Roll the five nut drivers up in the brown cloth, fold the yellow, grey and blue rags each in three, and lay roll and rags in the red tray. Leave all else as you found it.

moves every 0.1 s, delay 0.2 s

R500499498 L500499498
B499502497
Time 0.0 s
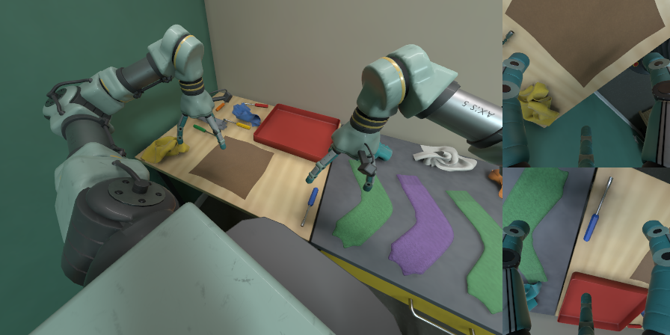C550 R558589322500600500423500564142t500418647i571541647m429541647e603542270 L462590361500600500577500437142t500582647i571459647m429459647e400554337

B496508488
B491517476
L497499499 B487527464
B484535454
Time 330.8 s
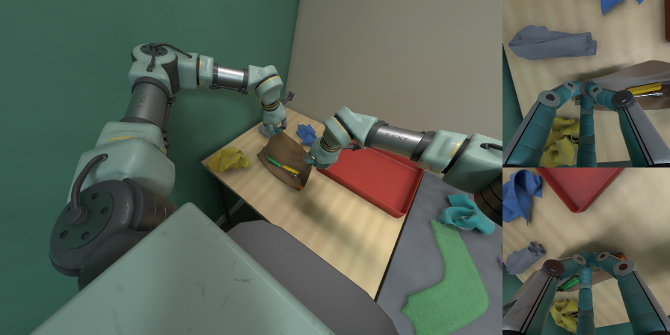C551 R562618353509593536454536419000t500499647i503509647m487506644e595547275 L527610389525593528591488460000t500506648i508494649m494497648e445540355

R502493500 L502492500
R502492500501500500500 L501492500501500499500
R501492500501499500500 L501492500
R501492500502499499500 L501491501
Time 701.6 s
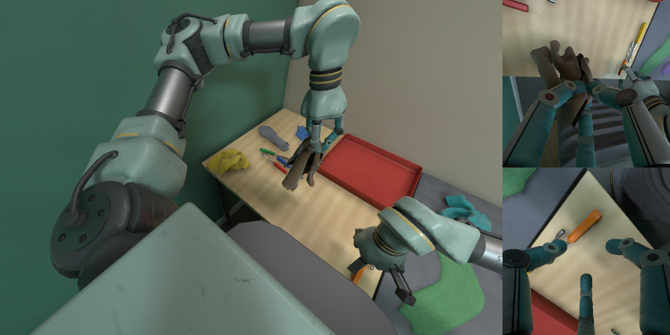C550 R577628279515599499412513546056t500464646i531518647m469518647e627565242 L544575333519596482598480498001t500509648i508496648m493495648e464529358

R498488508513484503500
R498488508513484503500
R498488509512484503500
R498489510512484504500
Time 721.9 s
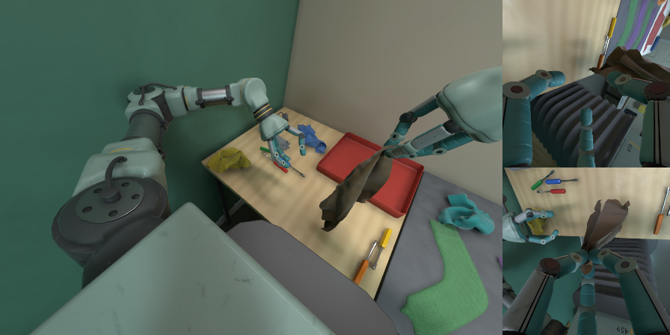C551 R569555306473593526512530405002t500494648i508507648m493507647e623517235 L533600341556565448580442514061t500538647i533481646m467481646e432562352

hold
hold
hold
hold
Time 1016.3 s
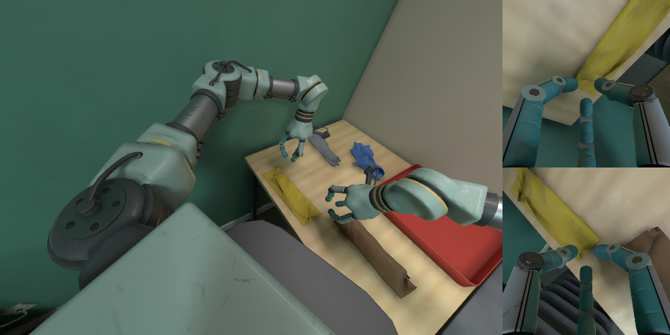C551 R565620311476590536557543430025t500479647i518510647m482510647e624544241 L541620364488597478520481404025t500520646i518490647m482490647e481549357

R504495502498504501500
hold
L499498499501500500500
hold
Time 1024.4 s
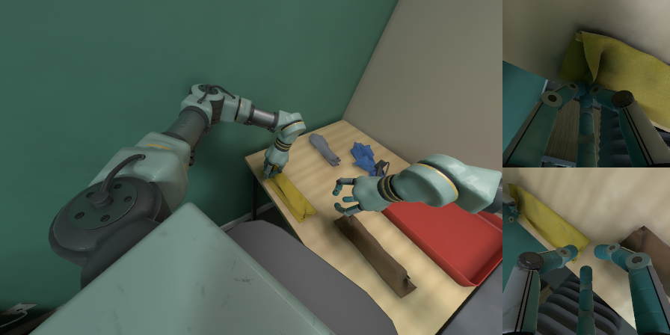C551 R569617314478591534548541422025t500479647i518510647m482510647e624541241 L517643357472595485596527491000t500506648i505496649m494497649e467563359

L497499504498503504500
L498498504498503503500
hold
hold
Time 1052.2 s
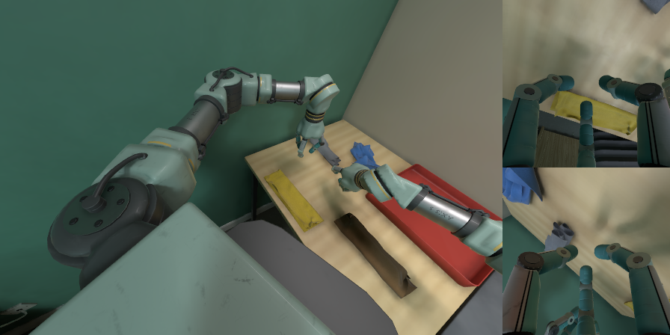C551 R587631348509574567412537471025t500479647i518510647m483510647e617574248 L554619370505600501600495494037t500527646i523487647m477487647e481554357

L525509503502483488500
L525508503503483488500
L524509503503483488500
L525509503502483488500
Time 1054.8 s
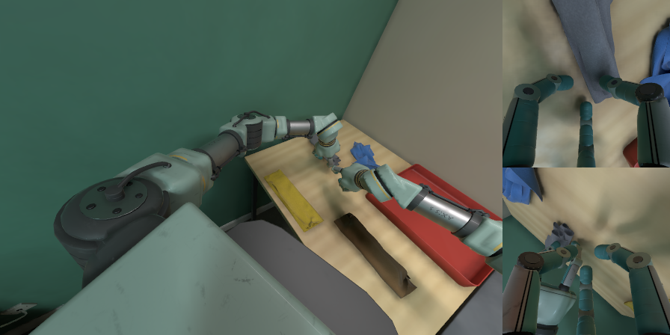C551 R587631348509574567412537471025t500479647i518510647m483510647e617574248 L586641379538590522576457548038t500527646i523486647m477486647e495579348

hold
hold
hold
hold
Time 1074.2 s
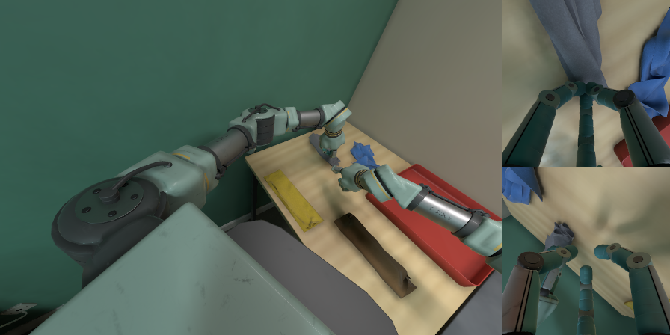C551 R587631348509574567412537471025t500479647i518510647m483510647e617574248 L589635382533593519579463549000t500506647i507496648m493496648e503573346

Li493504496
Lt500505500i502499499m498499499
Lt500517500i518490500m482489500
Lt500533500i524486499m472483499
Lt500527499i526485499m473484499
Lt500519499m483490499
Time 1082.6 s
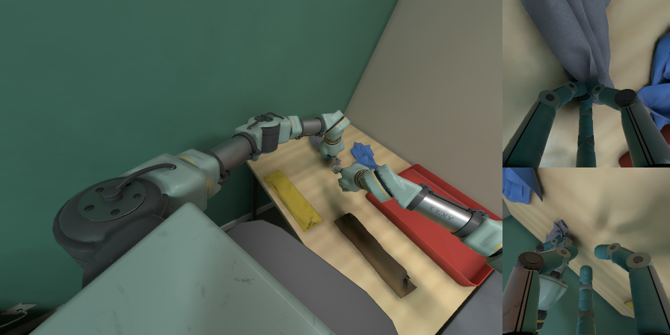C551 R587631348509574567412537471025t500479647i518510647m483510647e617574249 L591643381533593519579463549001t500508648i506496648m492495649e507577343

L499500498
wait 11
R499497495t500495500i504503500m495503500 L497495498
R498496491 L496490498500501500500
R498495486 L495484498500502500500
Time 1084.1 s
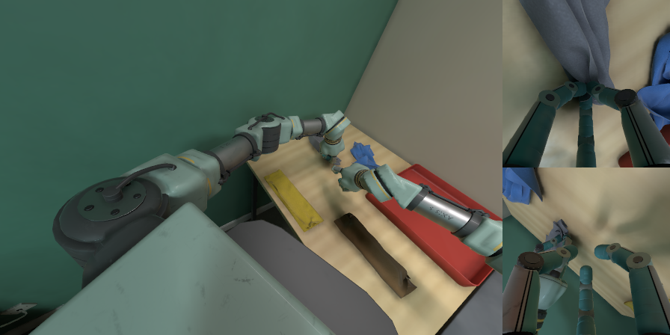C551 R587631348509574567412537471025t500479647i518510647m483510647e617574249 L591644381533593519578462549001t500508648i506496648m492495649e507577343

R498495484i502501500 L494480497
R497494483 L494479496500502500500
R497494484 L493480496500502500500
R497494484500499500500 L494480497500503500500
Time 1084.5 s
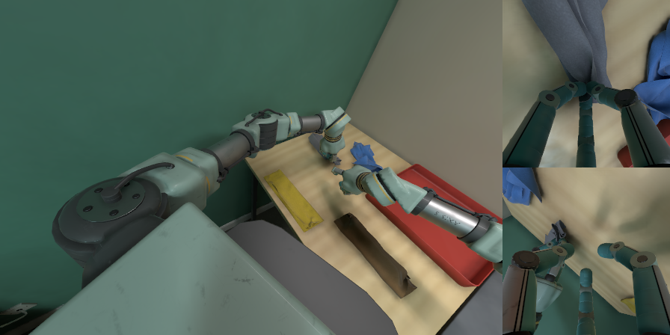C550 R585627347509574567412537471035t500474647i522513647m478513647e617570249 L588636384533593518579462548001t500508648i506496648m492495649e503571347

R498494485501498500500 L494479497500503500500
R499493484501497501500 L493476496500504500500
R499491483502496501500 L492472494500505500500
R498489481503495501500 L490468493500506500500
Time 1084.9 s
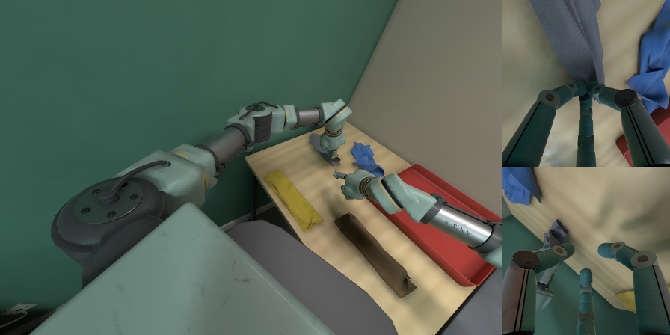C551 R586628338509574567412537470035t500474647i522513647m478513647e621573242 L588633380533593517581462546001t500508648i506496648m492495649e501571348

R498488480504493501500e511497478 L490465492499507499500
R499487479504492501500e512496475 L489462493499508499500
R499487480504492501500e511497475 L489462493499508499500
R499487480505492501500e511497473 L490462492500508499500
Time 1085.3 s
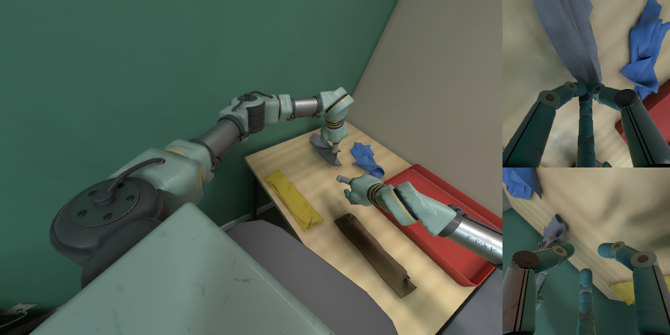C550 R584622335504572570413537466035t500474647i522513647m478513647e623569238 L584619381535593515583462540001t500508648i506496648m492495649e494562354

R499488480505492501500 L490462492500508499500
R500487480505492502500 L489462492500508499500
R499487480504492502500 L489462492499508499500
R499487480504492501500 L489463492499508499500
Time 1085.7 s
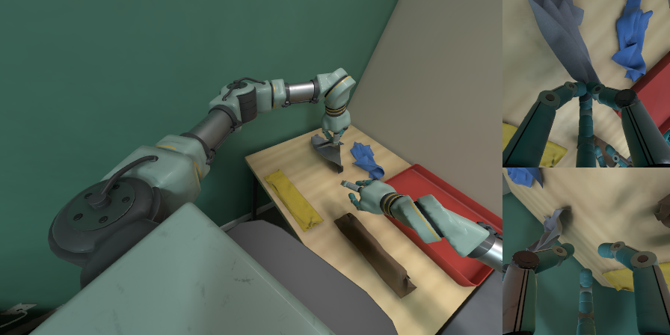C551 R585621325496567574417538460035t500474647i522513647m478513647e628571225 L582609376537592511587461531001t500508648i506496648m492495649e490558354

R499488481504492501500 L489463491499508499500
R499488484504492501500 L488463491499507500500e495486502
R499489486504493501500 L488465489499507500500e494486501
R499489489504494501500 L488466488498508501500
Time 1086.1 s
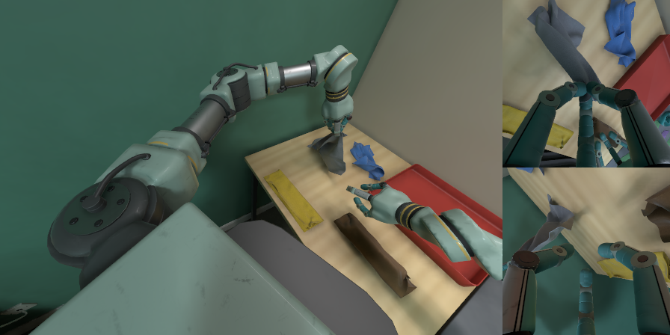C551 R585616319487563576420539454035t500474647i522513647m478513647e631569216 L578596373540592506589460523001t500508648i506496648m492495649e486551356

R499492491503494501500 L487469486498508501500
R499489493503494501500 L487467487497508501500
R499489493503494501500 L487467486497507501500
R498491493502495501500 L487469486497507501500
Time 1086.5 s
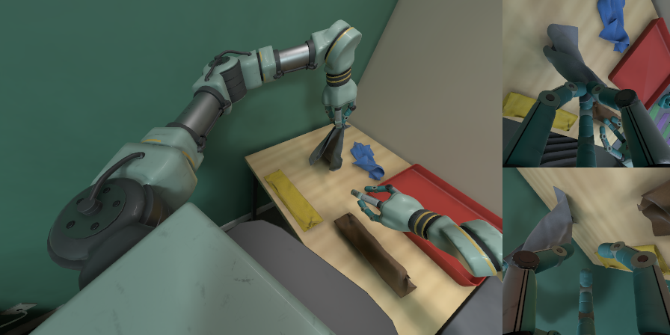C551 R585613315480560578424540450035t500474647i522513647m478513647e633568209 L574584369539592501591461515001t500508648i506496648m492495649e483545357

R498490493502495501500 L487468485497508501500
R498490493502495501500 L487468485497508501500
R499491493503495501500e502488493 L487468485497508502500
R499491493503494501500e502486494 L487469485498507502500
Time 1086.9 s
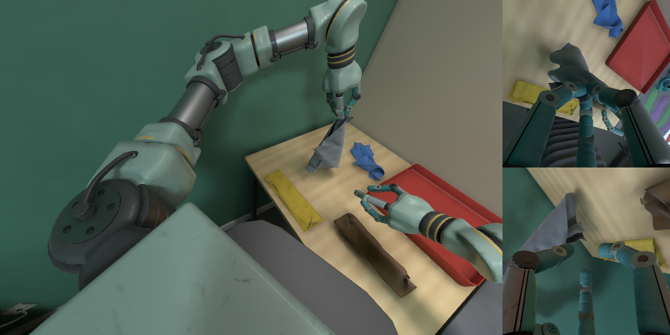C551 R584609313474557578427541446035t500474647i522513647m478513647e633565206 L570573364538592494592462508001t500508648i505496648m492495649e480538357

R499491493503494501500 L487468485498507502500
R499491493502495501500 L487469486498507501500
R498491493502495501500 L487468486497508501500
R498490493503495501500 L487470486497508501500
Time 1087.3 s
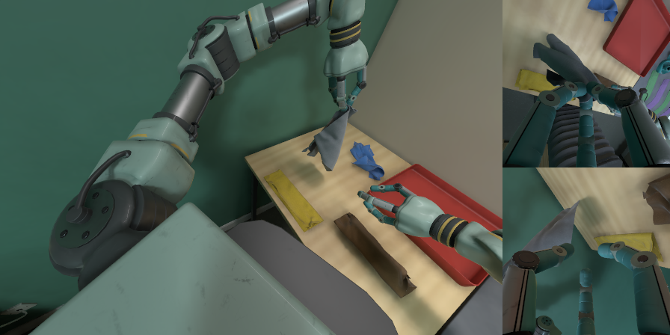C551 R584606310468554578430542442035t500474647i522513647m478513647e634560203 L565562359535593488593465500001t500508648i505496648m492495649e479531356

R498491494503495501500 L488471487497507501500
R498492495502496501500 L490477489498505501500
R498494496 L493483492499504501500
L496490495
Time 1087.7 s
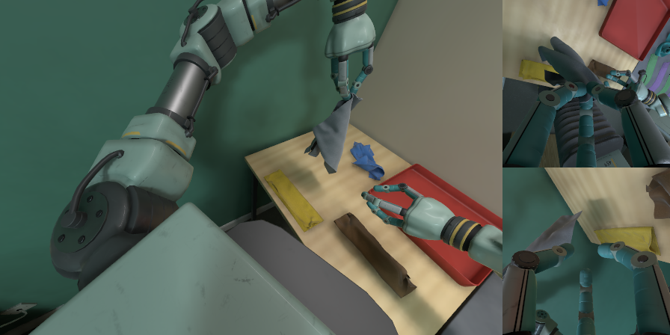C551 R584603308463551578433543439035t500474647i522513647m478513647e634556200 L561551354533593482594465493001t500508648i505496648m492495649e477524354

hold
hold
hold
hold
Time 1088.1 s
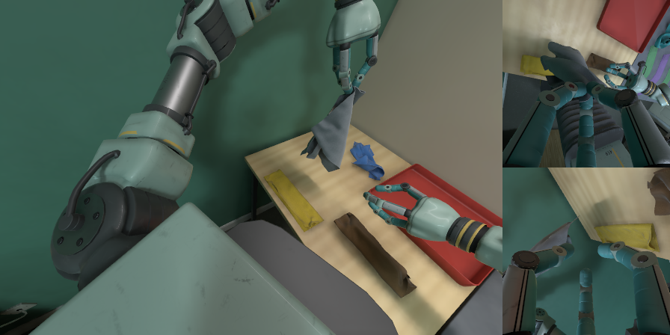C551 R584602307461550577434543438035t500474647i522513647m478513647e635554199 L559547352531593480594466490001t500508648i505496648m492495649e477521353

L498499499
hold
R497498500
hold
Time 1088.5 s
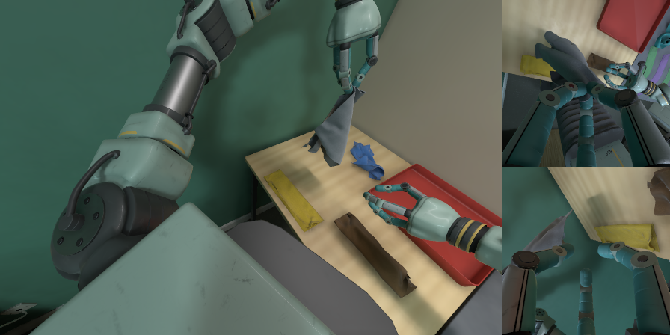C551 R584602307461550577434543438035t500474647i522513647m478513647e635554199 L559547352531593480594466490001t500508648i505496648m492495649e477521353

R497499500501499500500
hold
hold
hold
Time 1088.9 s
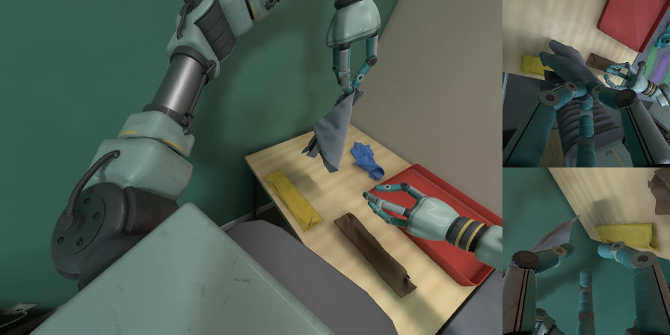C551 R584602307460550577434543438035t500474647i522513647m478513647e635554200 L559547352531593480594466490001t500508648i505496648m492495649e477521353

hold
hold
hold
hold
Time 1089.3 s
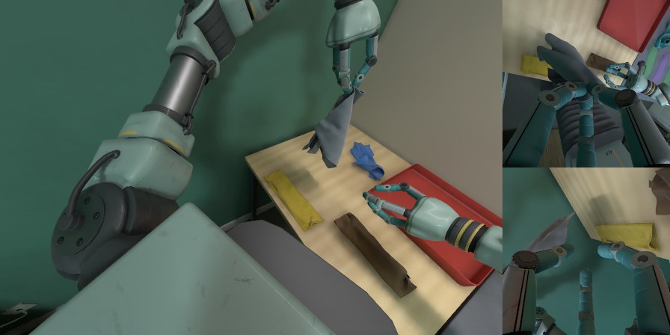C551 R584602307460550577435544438035t500474647i522513647m478513647e635554200 L559547352531593480594466490001t500508648i505496648m492495649e477521353

hold
hold
hold
hold
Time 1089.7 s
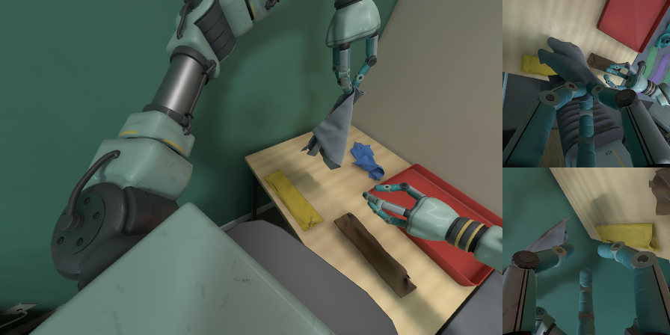C551 R584602307460550577435544438035t500474647i522513647m478513647e635554200 L559547352531593480594466490001t500508648i505496648m492495649e477521353

hold
hold
hold
hold
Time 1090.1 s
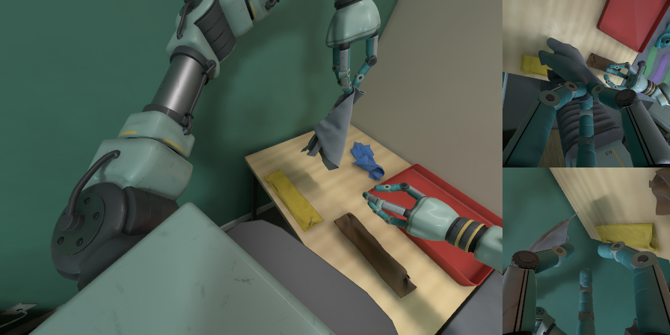C551 R584602307460550577435544438035t500474647i522513647m478513647e635554200 L559547352531593480594466490001t500508648i505496648m492495649e477521353

hold
hold
hold
hold
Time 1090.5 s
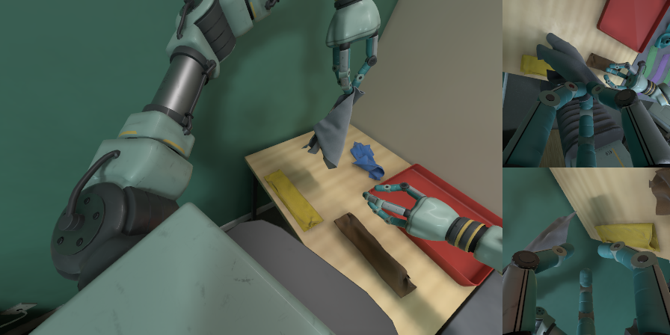C551 R584602307460550577435544438035t500474647i522513647m478513647e635554200 L559547352531593480594466490001t500508648i505496648m492495649e477521353

hold
hold
hold
hold
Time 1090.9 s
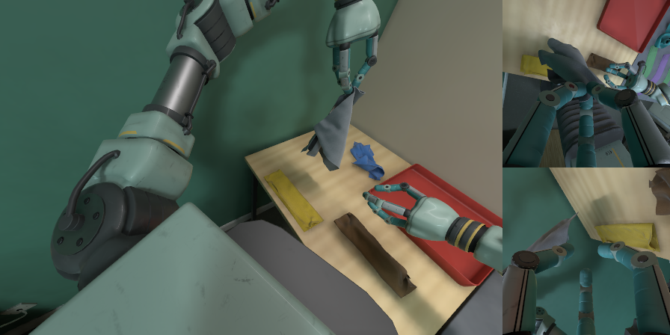C551 R584602307460550577435544438035t500474647i522513647m478513647e635554200 L559547352531593480594466490001t500508648i505496648m492495649e477521353

hold
hold
hold
hold
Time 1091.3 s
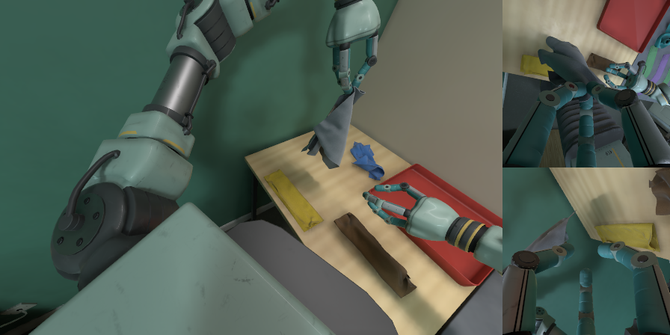C551 R584602307460550577435544438035t500474647i522513647m478513647e635554200 L559547352531593480594466490001t500508648i505496648m492495649e477521353

hold
hold
hold
hold
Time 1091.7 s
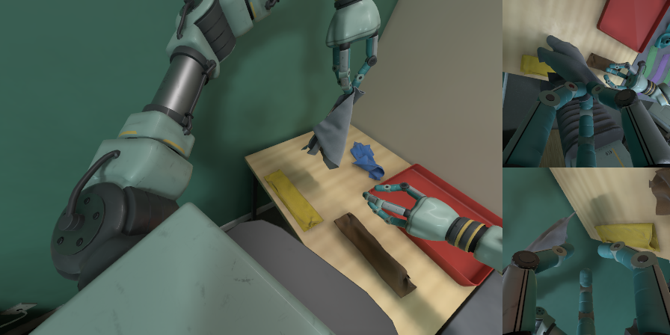C551 R584602307460550577435544438035t500474647i522513647m478513647e635554200 L559547352531593480594466490001t500508648i505496648m492495649e477521353

hold
hold
hold
hold
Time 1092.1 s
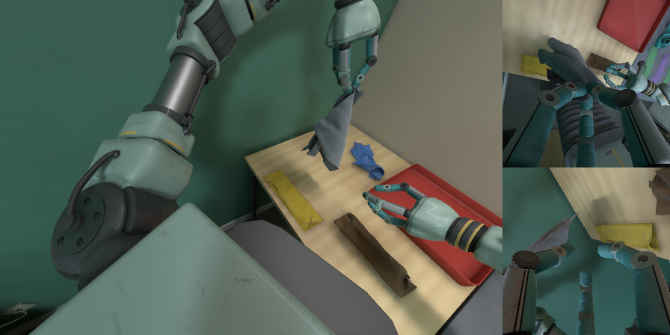C551 R584602307460550577435544438035t500474647i522513647m478513647e635554200 L559547352531593480594466490001t500508648i505496648m492495649e477521353

hold
hold
hold
hold
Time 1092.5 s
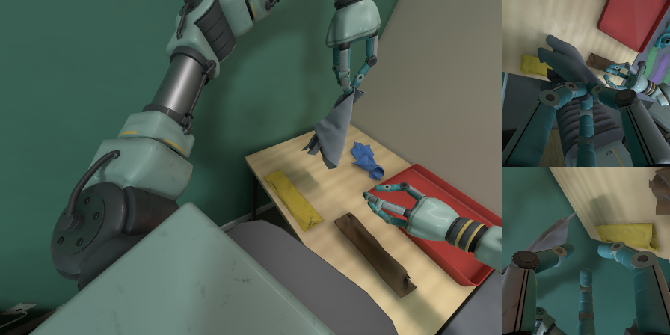C551 R584602307460550577435544438035t500474647i522513647m478513647e635554200 L559547352531593480594466490001t500508648i505496648m492495649e477521353

hold
hold
hold
hold
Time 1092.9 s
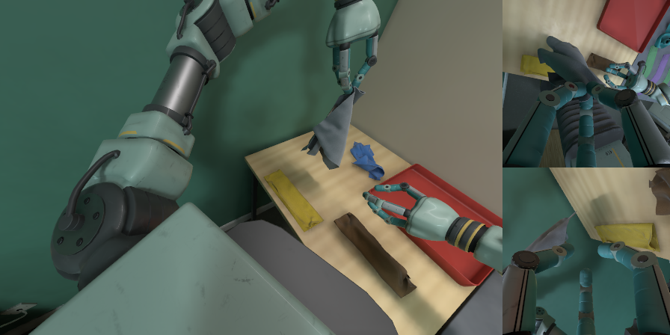C551 R584602307460550577435544438035t500474647i522513647m478513647e635554200 L559547352531593480594466490001t500508648i505496648m492495649e477521353

hold
hold
hold
hold
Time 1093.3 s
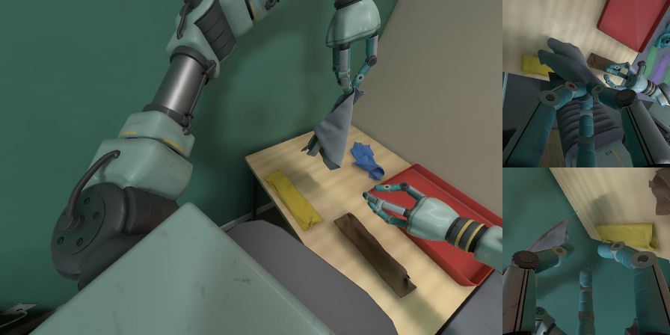C551 R584602307460550577435544438035t500474647i522513647m478513647e635554200 L559547352531593480594466490001t500508648i505496648m492495649e477521353

hold
hold
hold
hold
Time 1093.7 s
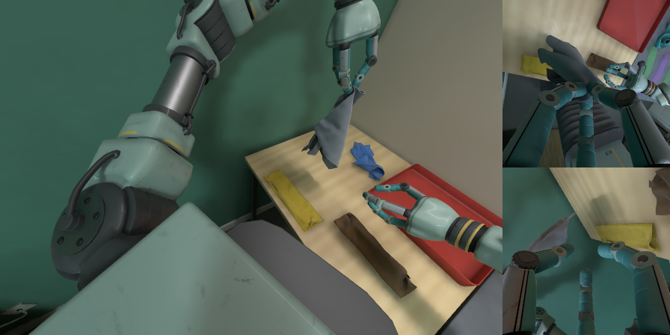C551 R584602307460550577435544438035t500474647i522513647m478513647e635554200 L559547352531593480594466490001t500508648i505496648m492495649e477521353

hold
hold
hold
hold
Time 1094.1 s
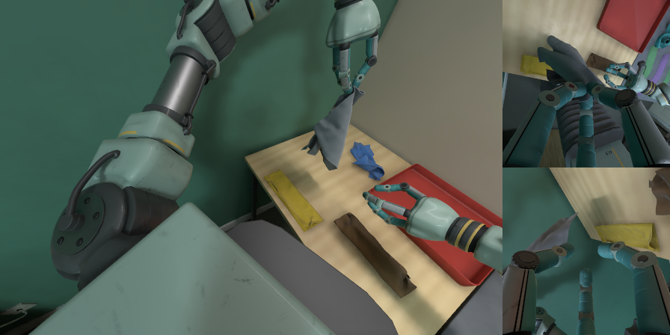C551 R584602307460550577435544438035t500474647i522513647m478513647e635554200 L559547352531593480594466490001t500508648i505496648m492495649e477521353

hold
hold
hold
hold
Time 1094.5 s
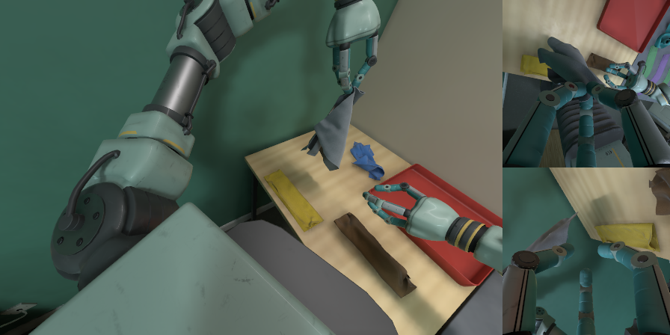C551 R584602307460550577435544438035t500474647i522513647m478513647e635554200 L559547352531593480594466490001t500508648i505496648m492495649e477521353

hold
hold
hold
hold
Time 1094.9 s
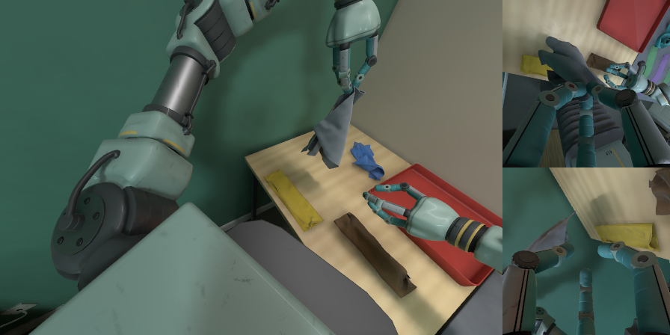C551 R584602307460550577435544438035t500474647i522513647m478513647e635554200 L559547352531593480594466490001t500508648i505496648m492495649e477521353

hold
hold
hold
hold
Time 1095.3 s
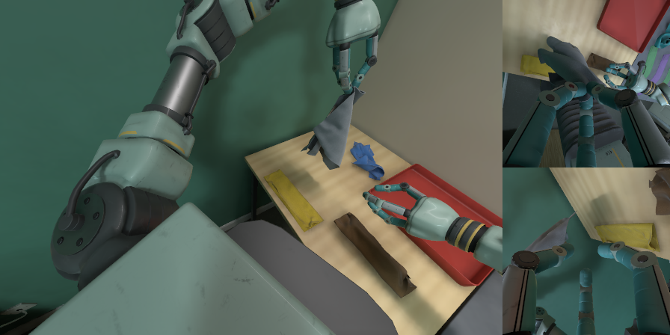C551 R584602307460550577435544438035t500474647i522513647m478513647e635554200 L559547352531593480594466490001t500508648i505496648m492495649e477521353

hold
hold
hold
hold
